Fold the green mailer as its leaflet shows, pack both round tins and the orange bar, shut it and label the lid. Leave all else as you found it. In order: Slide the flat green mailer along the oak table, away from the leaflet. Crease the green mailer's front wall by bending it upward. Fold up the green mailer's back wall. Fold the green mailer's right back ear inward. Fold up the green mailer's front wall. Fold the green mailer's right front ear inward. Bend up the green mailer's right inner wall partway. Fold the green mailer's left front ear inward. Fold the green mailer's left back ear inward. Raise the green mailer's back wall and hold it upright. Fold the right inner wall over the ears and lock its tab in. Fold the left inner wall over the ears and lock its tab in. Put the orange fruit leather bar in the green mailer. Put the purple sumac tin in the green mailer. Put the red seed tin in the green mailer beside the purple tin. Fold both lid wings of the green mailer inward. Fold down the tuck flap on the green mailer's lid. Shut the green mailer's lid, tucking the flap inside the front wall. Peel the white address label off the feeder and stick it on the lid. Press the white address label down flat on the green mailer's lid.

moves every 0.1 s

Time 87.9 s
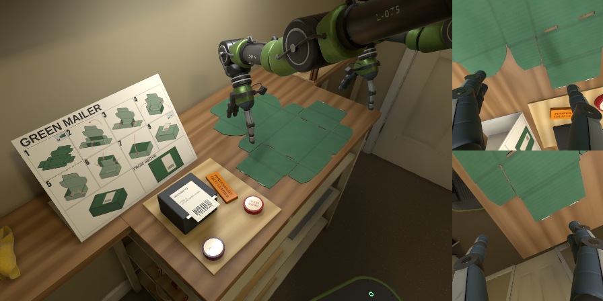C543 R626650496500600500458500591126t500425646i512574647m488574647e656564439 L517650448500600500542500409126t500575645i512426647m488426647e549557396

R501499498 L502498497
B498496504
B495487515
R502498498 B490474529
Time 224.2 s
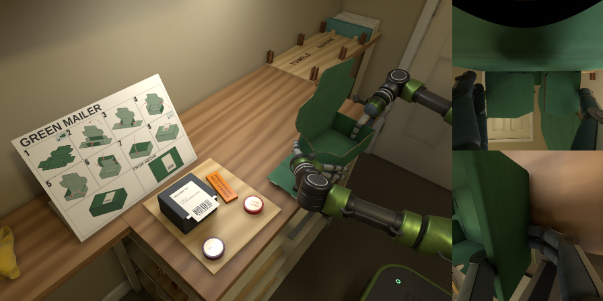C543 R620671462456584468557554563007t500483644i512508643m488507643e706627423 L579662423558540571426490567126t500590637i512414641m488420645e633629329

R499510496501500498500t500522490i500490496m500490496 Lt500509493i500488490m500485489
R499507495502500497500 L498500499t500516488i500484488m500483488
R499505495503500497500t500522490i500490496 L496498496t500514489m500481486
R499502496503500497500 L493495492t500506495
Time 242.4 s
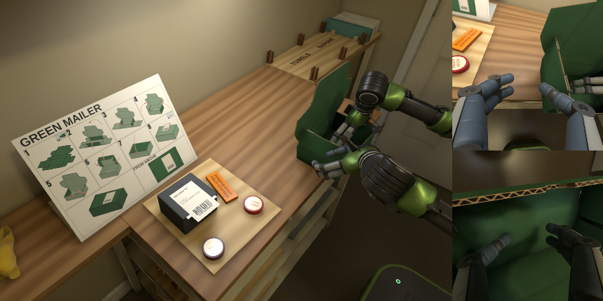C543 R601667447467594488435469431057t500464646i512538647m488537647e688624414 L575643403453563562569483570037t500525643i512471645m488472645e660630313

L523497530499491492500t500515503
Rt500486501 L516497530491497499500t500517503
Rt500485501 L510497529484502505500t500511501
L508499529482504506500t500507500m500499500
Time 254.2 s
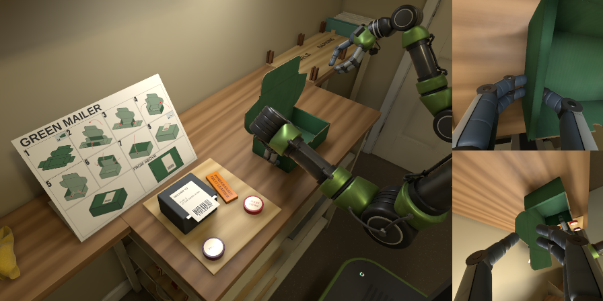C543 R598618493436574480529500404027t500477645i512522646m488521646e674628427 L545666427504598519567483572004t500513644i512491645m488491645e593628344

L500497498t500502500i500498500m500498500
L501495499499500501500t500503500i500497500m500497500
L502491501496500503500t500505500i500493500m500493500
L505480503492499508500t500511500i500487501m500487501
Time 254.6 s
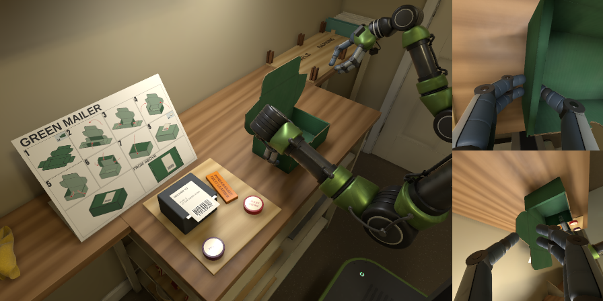C543 R599618493436574480529500404027t500477645i512522646m488521646e674628427 L545665427503598519567484572011t500516645i512489645m488488645e593627344

L508468506489499511500t500509500
L510459509492499508500t500506501i500491501
L511458511497499502500m500496501
L511471511502500498500
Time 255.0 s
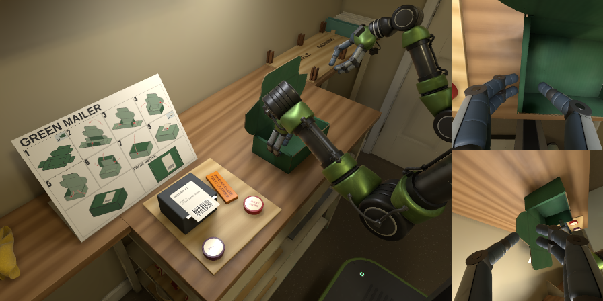C543 R599618493436574480529500404027t500477645i512522646m488521646e674628427 L548654429494599509567497574033t500526645i512476646m488476646e593626349

L510488509504500496500
L507501506
L504508503
L502510501
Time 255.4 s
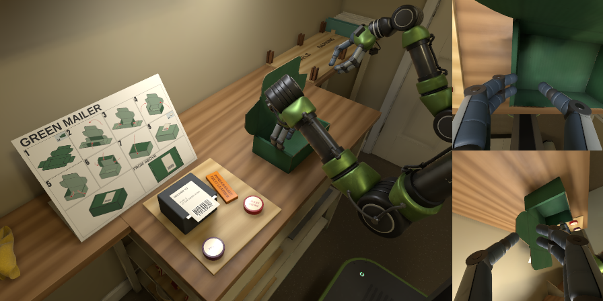C543 R599618493436574480529500404027t500477645i512522646m488521646e674628427 L550651432497599512567493574034t500526646i512475646m488475646e592626349

L502511500
Lm500500501
L502508500
L502500500
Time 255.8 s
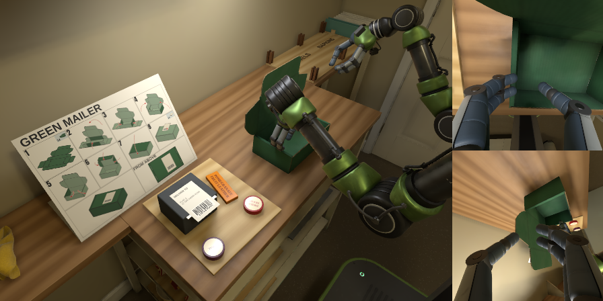C543 R599618493436574480529500404027t500477645i512522646m488521646e674628427 L550652432497599512567493574034t500526646i512475646m488475645e592626350

L502492500
L502491500m500500503
hold
Lm500501500
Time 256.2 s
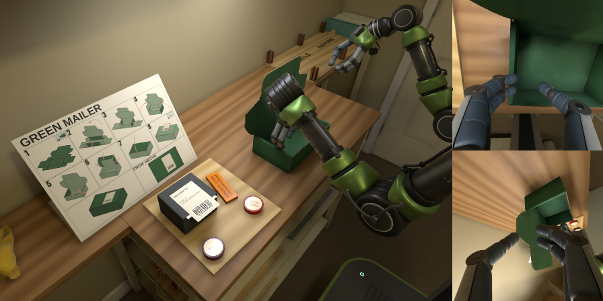C543 R599618493436574480529500404027t500477645i512522646m488521646e674629427 L551650432497599512567493574034t500526646i512475646m488474647e592626350

hold
Lm500500499
hold
hold
L500499499
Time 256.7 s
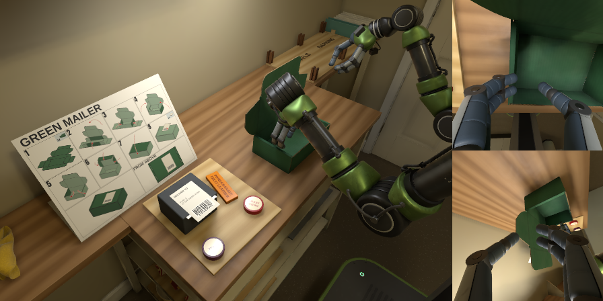C543 R599618493436574480529500404027t500477645i512522646m488521646e674628427 L551650432498599513567492574034t500526646i512475646m488475647e592626350

L500499498
hold
hold
hold
L500485492502506508500t500504500i500495501m500496500
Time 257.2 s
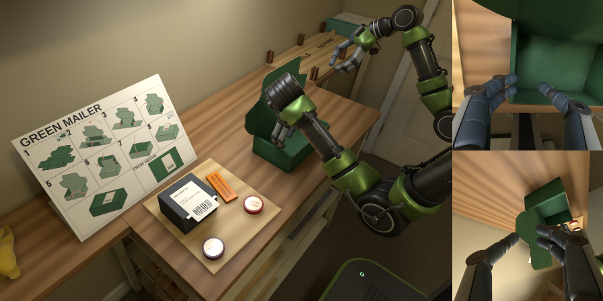C543 R599618493436574480529500404027t500477645i512522646m488521646e674628427 L551649432497599513567492574034t500526646i512475646m488475647e592626350

L500473485503512518500t500513500i500487501m500488500
L500471475505522531500t500516500i500484501m500485500
L499479468506529541500t500512500i500488500
L497487463504535547500
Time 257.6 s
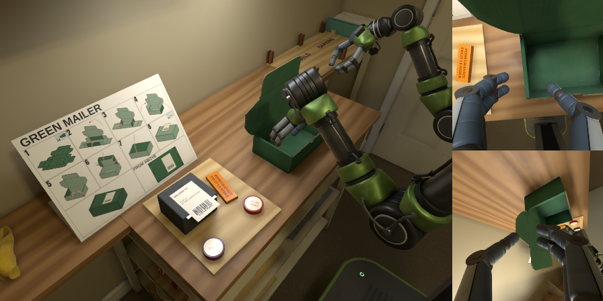C543 R599618493436574480529500404027t500477645i512522646m488521646e674628427 L550642426474594521580509559061t500540646i512462647m488462647e598628344

L495491462501539548500
L492493463497543547500
L489495466493545546500
L486496468489546544500
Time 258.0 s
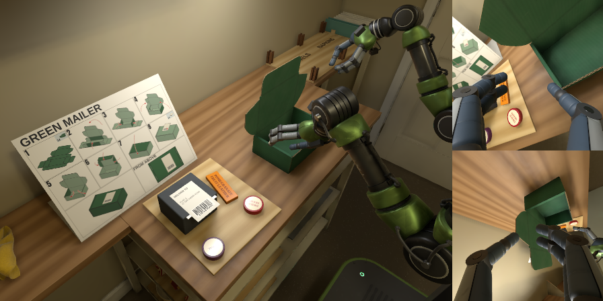C543 R599618493436574480529500404027t500477645i512522646m488521646e674628427 L545639414441568544579559515065t500542646i512459647m488460647e610631328

L484497470486547541500
L481498473482548539500
L478500475479549536500
L474501478475550533500
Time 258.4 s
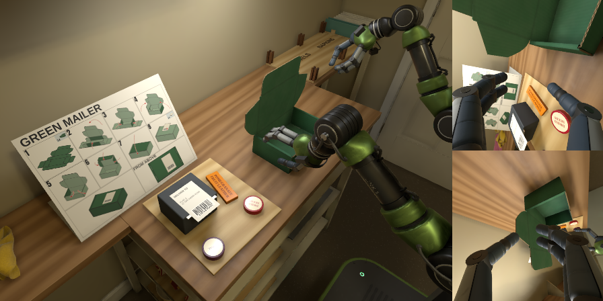C543 R599618493436574480529500404027t500477645i512522646m488521646e674628427 L540638406442553562548583473065t500542646i512459647m488459647e618630320

L470502481471550530500
L466503485467549526500
L464505488464549523500
L461505491462548519500
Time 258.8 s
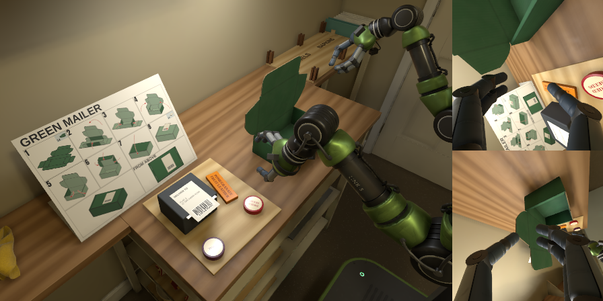C543 R599618493436574480529500404027t500477645i512522646m488521646e674628427 L528639401465563569489571430065t500542646i512459647m488459647e612631327

L459506493460548515500
L456506496457547512500
L455507498455546509500
L454508500454543505500
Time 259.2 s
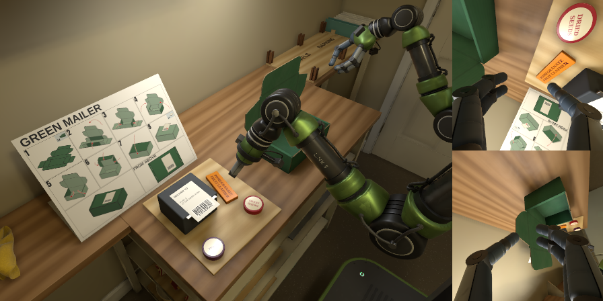C543 R599618493436574480529500404027t500477645i512522646m488521646e674628427 L514643400486588546442531425065t500542646i512459647m488459647e595629339

L456511502454539501500
L464523502462531500500
L475533502471523499500
L487530500483514500500
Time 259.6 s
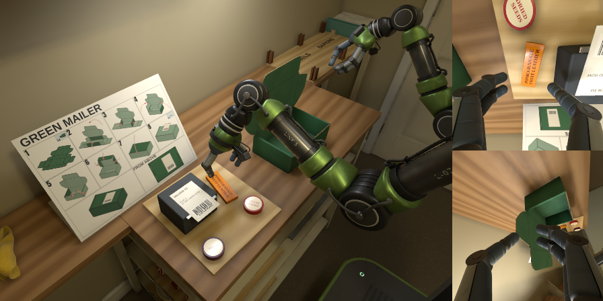C543 R598618493436574480529500404027t500477645i512522646m488521646e674628427 L502651400496599510418503442065t500542646i512459647m488459647e582623352

L495518499
hold
hold
hold
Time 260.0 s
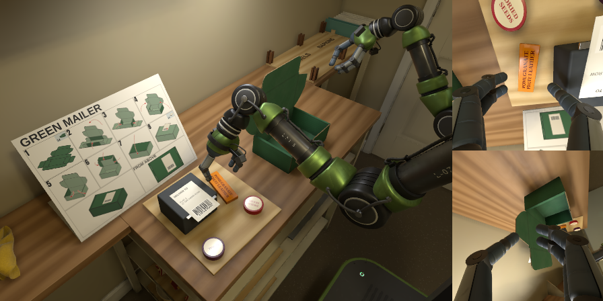C543 R599618493436574480529500404027t500477645i512522646m488521646e674628427 L502654400496600506416500445065t500542646i512459647m488459647e582622352

hold
L501513501t500499500i500501500m500501500
L501525503t500495499i500504499m500504499
L502534503500501500500t500499500i500501500m500501500
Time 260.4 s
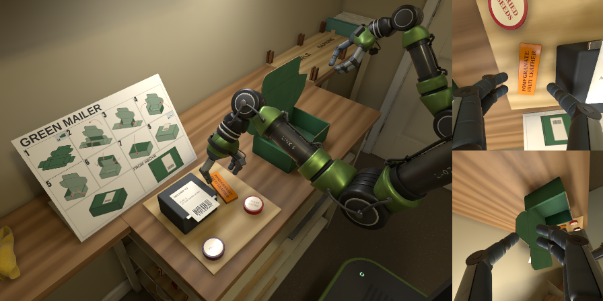C543 R599618493436574480529500404027t500477645i512522646m488521646e674628427 L502658401496600506416500445061t500539645i512461646m488461646e582623352

L502534502t500494500i500504500m500504500
L501530501t500499500i500501500m500501500
L501524500t500496500i500503500m500503500
L501516499t500501500i500501500m500501500
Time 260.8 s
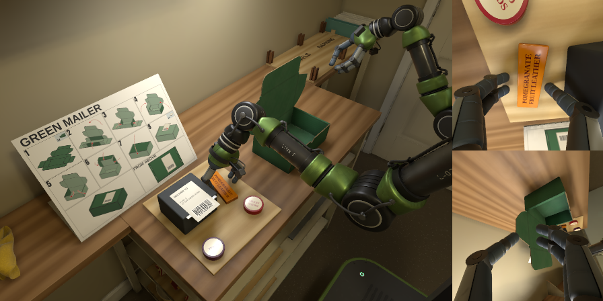C543 R599618493436574480529500404027t500477645i512522646m488521646e674628427 L502668401496600505416499446056t500536645i512463647m488463647e584623351

hold
Lm500499500
hold
Lt500502500
L500501499i500499500
Lt500492500i500508500m500509500
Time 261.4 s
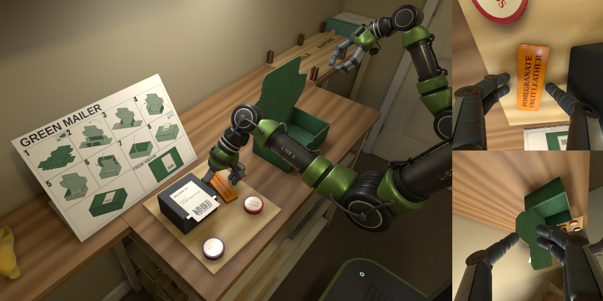C543 R599618493436574480529500404027t500477645i512522646m488521646e674628427 L502669401496600506416500446058t500538645i512464646m488463647e584624351

Lt500488500i500512500m500512500
Lt500488500m500512500
Lt500498500i500512500m500512500
Lt500504500i500512500m500500499
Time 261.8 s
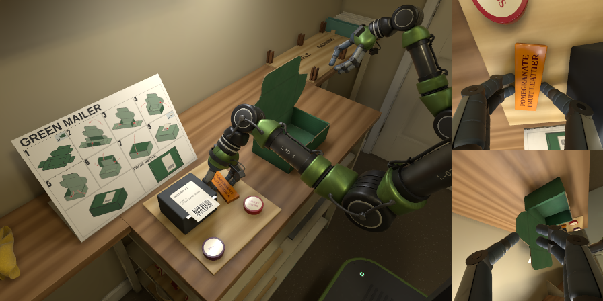C543 R599618493436574480529500404027t500477645i512522646m488521646e674628427 L502669401497600506416500446039t500530646i512473646m488474647e584623351

Lt500495499i500501500m500503499
Lt500488497i500500499m500503498
Lt500483496i500502499m500508498
Lt500487496
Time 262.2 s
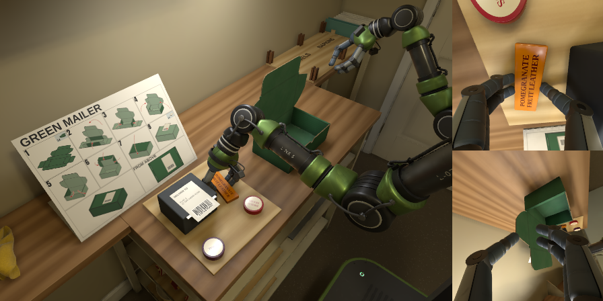C543 R599618493436574480529500404027t500477645i512522646m488521646e674628427 L502669401496600506416500446038t500528645i512473646m488473646e584623351

Lt500489497i500505499m500510498
L501498499i500506499
L501494499
L501482499
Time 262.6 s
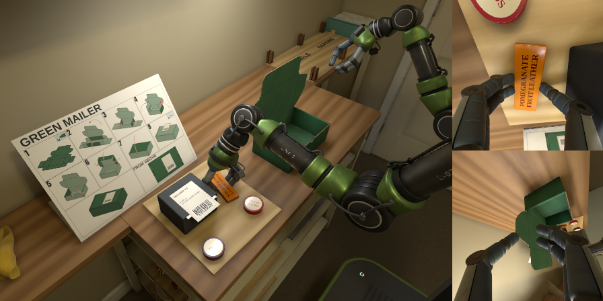C543 R599618493436574480529500404027t500477645i512522646m488521646e674628427 L502668401496600506416500446037t500527645i512472646m488473647e584624351

L501463499
L504446501501499501500
L509435505
L522441513503497502500
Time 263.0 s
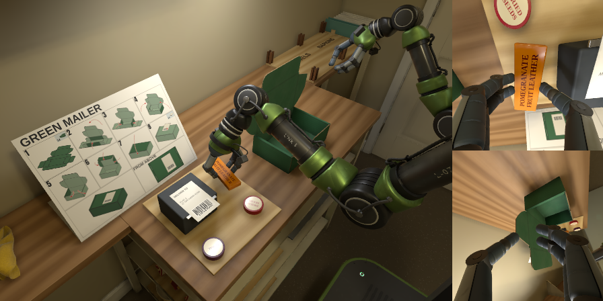C543 R599618493436574480529500404027t500477645i512522646m488521646e674628427 L503652402495600507416499445037t500527645i512472646m488473647e582623353

L540457525506495504500
L556475534508493506500
L564488541509492506500
L565494544509492506500
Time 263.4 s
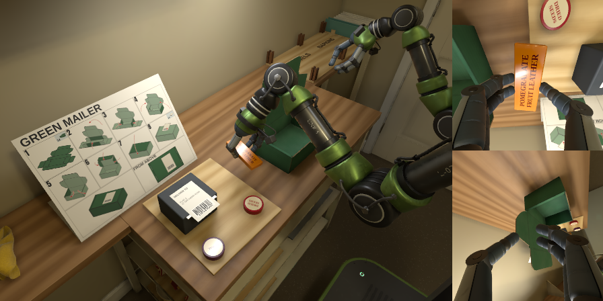C543 R599618493436574480529500404027t500477645i512522646m488521646e674628427 L520643413488598514421499439037t500527645i512472646m488473647e588624354

L563498547509494505500
L560500549508496504500
L557502551507498503500
L556503552506499503500
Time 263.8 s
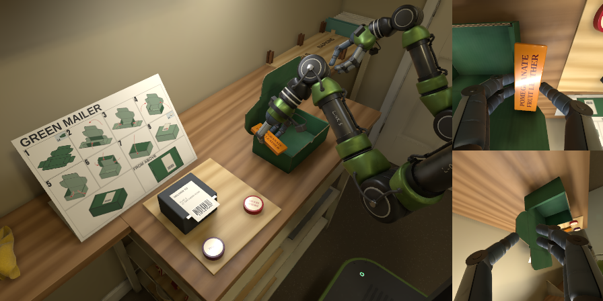C543 R599618493436574480529500404027t500477645i512522646m488521646e674628427 L539644430482596522424501435037t500527645i512472646m488473647e596625356

L555503552505499502500
L554503553505499502500
L554503553505500502500
L551507550505500501500
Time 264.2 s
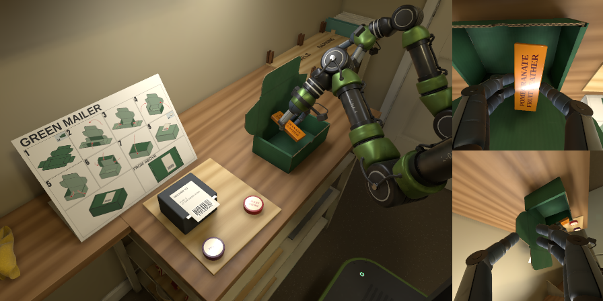C543 R599618493436574480529500404027t500477645i512522646m488521646e674628427 L557645447479594527424502435037t500527645i512472646m488473647e601623364

L546513546503499500500
L535515535501498499500
L521511520
L510505508
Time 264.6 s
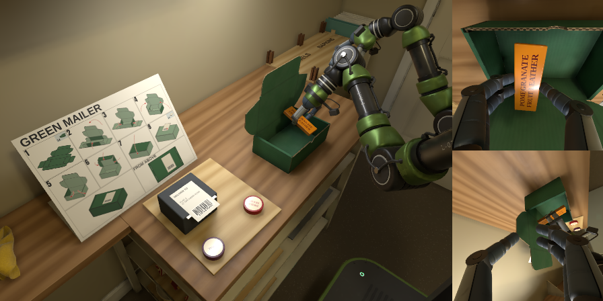C543 R599618493436574480529500404027t500477645i512522646m488521646e674628427 L567649458479594527425502434037t500527645i512472646m488473647e604620371

hold
hold
hold
L500515500496499495500
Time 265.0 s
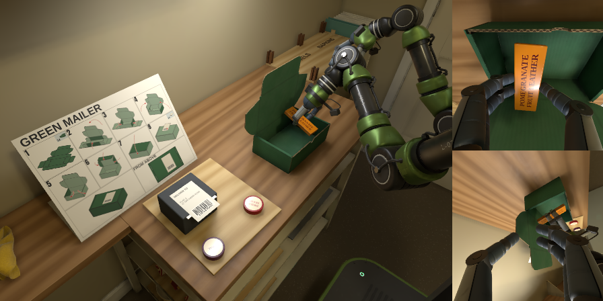C543 R599618493436574480529500404027t500477645i512522646m488521646e674628427 L568650458479594527425503434037t500527645i512472646m488473647e605619372

L499531501490498491500
L498545502485497487500
L498550502484495486500
L499543501486494489500
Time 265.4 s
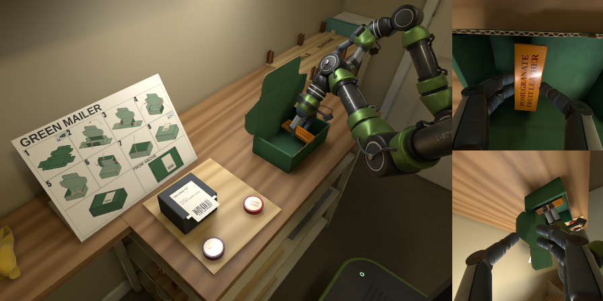C543 R599618493436574480529500404027t500477645i512522646m488521646e674628427 L568662459490598514428502431037t500527645i512472646m488473647e602615378

L500531499490494493500
L501517498495496497500
hold
hold
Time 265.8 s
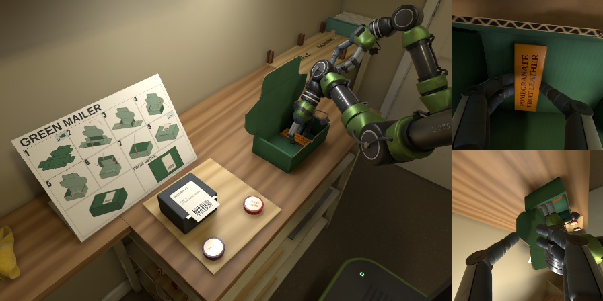C543 R599618493436574480529500404027t500477645i512522646m488521646e674628427 L568670459495600505432500427037t500527645i512472646m488473647e600611384

hold
hold
Lt500493499i500505499m500508498
Lt500498500i500502500m500503500
Lt500501500i500499500m500499500
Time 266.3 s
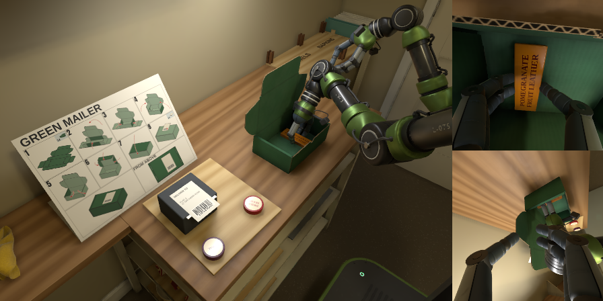C543 R599618493436574480529500404027t500477645i512522646m488521646e674628427 L568670459495600505432500427038t500528645i512472646m488473647e600611384

Lt500502500i500498500m500498500
Lt500503500i500496500m500496500
Lt500504500i500495500m500495500
Lt500511500i500487500m500490500
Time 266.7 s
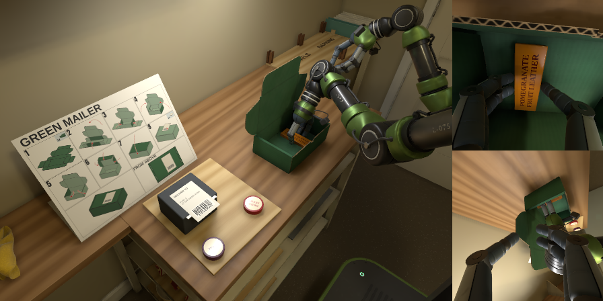C543 R599618493436574480529500404027t500477645i512522646m488521646e674628427 L568670459495600505432500427044t500531645i512469646m488469647e600611384

Li500486500m500491500
L500499499i500487500
Li500491500
L500498499
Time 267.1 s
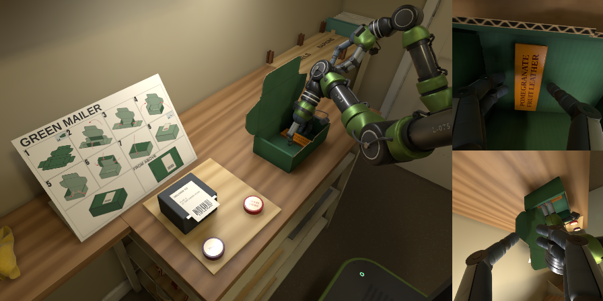C543 R599618493436574480529500404027t500477645i512522646m488521646e674628427 L568670459495600505432500427065t500540645i512456646m488461647e600611384

L500494499501501501500i500503500
L500487498503503501500i500506500
L501473497507505504500
L501459496512507508500
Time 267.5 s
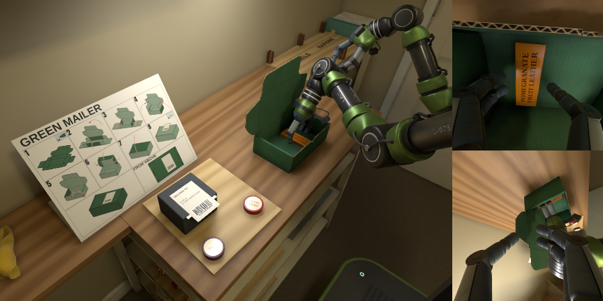C543 R599618493436574480529500404027t500477645i512522646m488521646e674628427 L568667459494599508430501429064t500540645i512459646m488461647e600613382

L501446493516507513500
L498441488517506515500
L486450470513503512500
L473465452507500507500
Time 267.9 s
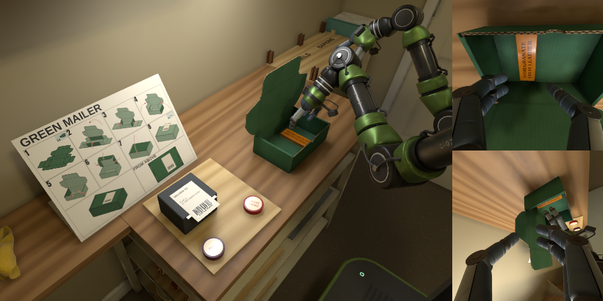C543 R599618493436574480529500404027t500477645i512522646m488521646e674628427 L567651457483596524425503434063t500540645i512460646m488461647e604620371

L462480437501497502500
L457489430497496499500
L455493427496496498500
L455495427495496498500
